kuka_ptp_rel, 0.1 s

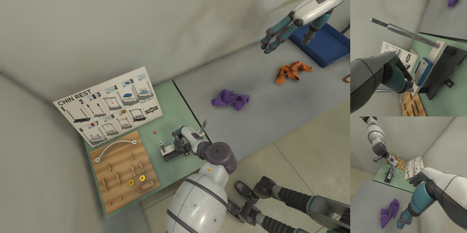R joints 86 82 -46 126 106 -72 -9, 513 -308 436, 0 0 -100, 59 81 0, 119, tips 21 -14 152, 30 130 154, 6 130 155. L joints 82 49 -91 129 9 -83 45, 620 148 132, 36 46 -81, -85 52 -8, 0, tips 21 -47 153, 25 -67 155, 9 -54 93. Torso joints 506. Base. Camera 501 276 837, 28 -29 -91, -75 -66 -2

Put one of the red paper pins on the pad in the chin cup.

L: PTP_REL {A1 -0.19, A2 -0.05, A3 -0.06, A4 -0.19, A5 -0.23, A6 0.14, A7 0.06}
L: GRIP(0.1)
L: SET_thumb({thumb_x 0.0, thumb_y -0.9, thumb_z 0.0})
